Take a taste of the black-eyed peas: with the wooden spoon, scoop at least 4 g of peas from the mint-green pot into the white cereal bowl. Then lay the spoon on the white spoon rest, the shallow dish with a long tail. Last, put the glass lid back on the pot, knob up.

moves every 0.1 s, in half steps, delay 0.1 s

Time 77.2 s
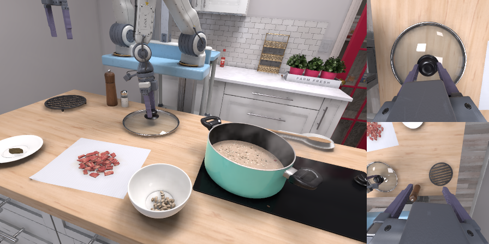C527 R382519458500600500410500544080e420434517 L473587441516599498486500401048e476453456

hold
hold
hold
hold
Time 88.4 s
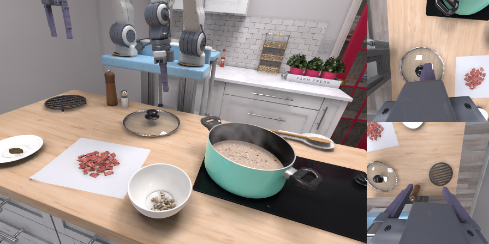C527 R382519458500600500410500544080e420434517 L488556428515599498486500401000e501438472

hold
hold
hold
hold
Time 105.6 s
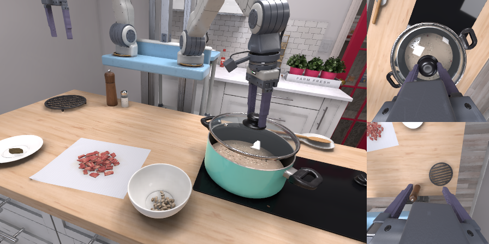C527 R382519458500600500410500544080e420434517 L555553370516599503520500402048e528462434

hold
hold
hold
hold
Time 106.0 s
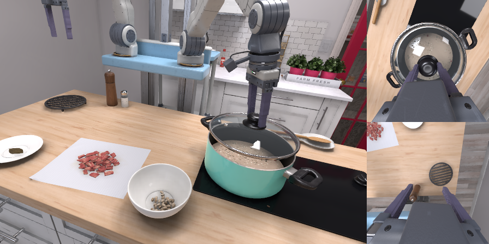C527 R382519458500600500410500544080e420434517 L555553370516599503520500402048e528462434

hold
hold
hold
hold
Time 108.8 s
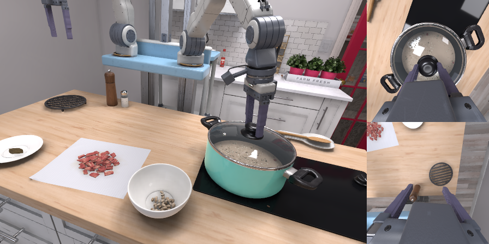C527 R382519458500600500410500544080e420434517 L555561370516599503520500402048e528465431

hold
hold
hold
hold
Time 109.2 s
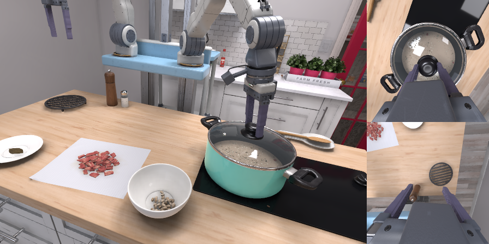C527 R382519458500600500410500544080e420434517 L555561370516599503520500402048e528465431

hold
hold
hold
hold
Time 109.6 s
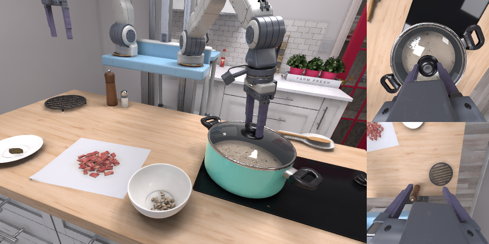C527 R382519458500600500410500544080e420434517 L555561370516599503520500402048e528465431

hold
hold
L498498501500500500524
hold
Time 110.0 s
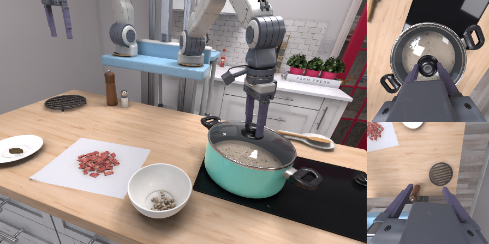C527 R382519458500600500410500544080e420434517 L555561370516599503520500402048e528465431

hold
hold
L498488501
L496462501
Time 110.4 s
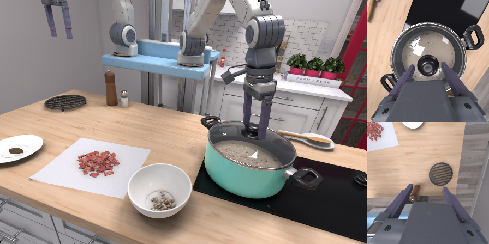C527 R382519458500600500410500544080e420434517 L555560370516599503520500402072e528465432

L489430512
L482408535
L479400560
L480408577
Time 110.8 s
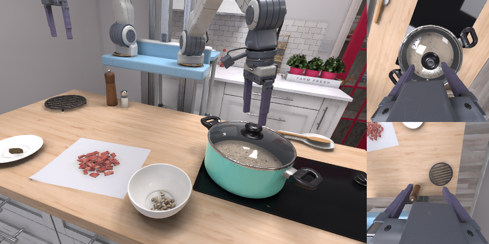C527 R382519458500600500410500544080e420434517 L553549373516599503520500402072e527460435

L483426578
L486448562
L491466543
hold
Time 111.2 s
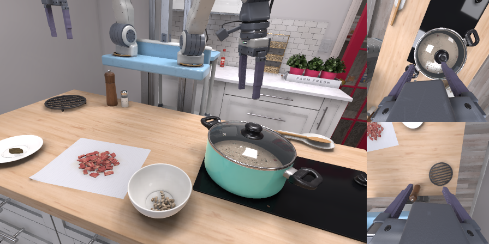C527 R382519458500600500410500544080e420434517 L550537385516599503520500402072e523448449

hold
hold
L500500500
hold
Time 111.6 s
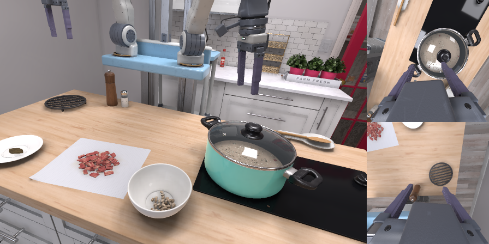C527 R382519458500600500410500544080e420434517 L549535387516599503520500402072e523447451

hold
hold
hold
hold
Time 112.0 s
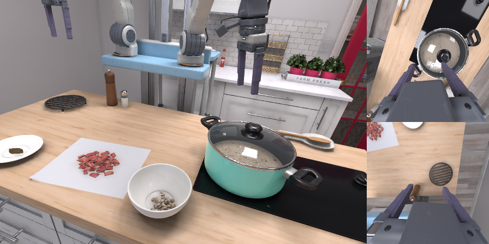C527 R382519458500600500410500544080e420434517 L549535387516599503520500402072e523447451

hold
hold
hold
hold
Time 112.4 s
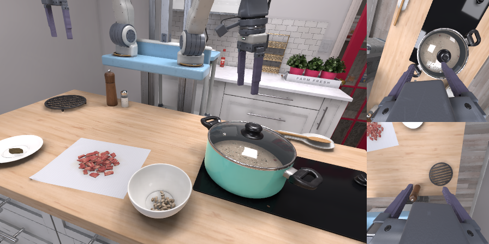C527 R382519458500600500410500544080e420434517 L549535387516599503520500402072e523447451

hold
hold
hold
hold
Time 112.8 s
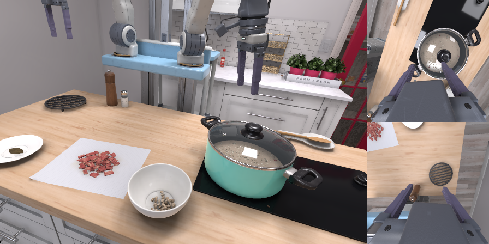C527 R382519458500600500410500544080e420434517 L549535387516599503520500402072e523447451

hold
hold
hold
hold
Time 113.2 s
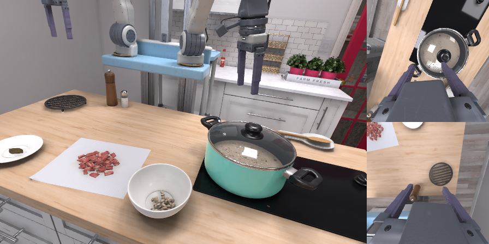C527 R382519458500600500410500544080e420434517 L549535387516599503520500402072e523447451

hold
hold
hold
hold
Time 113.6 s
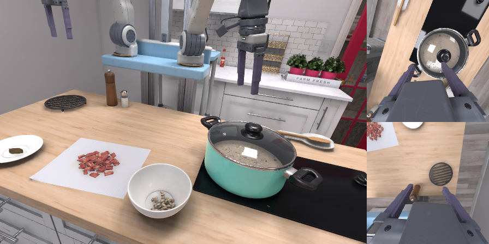C527 R382519458500600500410500544080e420434517 L549535387516599503520500402072e523447451

hold
hold
hold
hold
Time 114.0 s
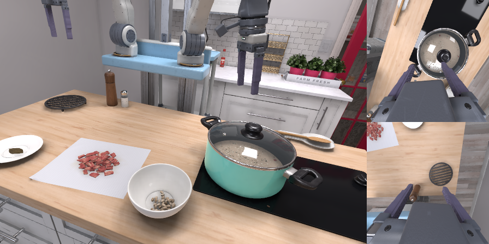C527 R382519458500600500410500544080e420434517 L549535387516599503520500402072e523447451

done
